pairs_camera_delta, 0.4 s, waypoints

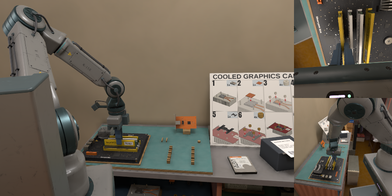R -110 172 1006, 6 95 31, 18 -32 93, 5. Base. Camera 547, -6 -95 -31

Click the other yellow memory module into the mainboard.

position x=+0 y=+8 z=+3 rotation rx=+0.0 ry=-0.1 rz=+0.3 grip=-5 | base forward=+0 left=+0 turn_left=+0.0
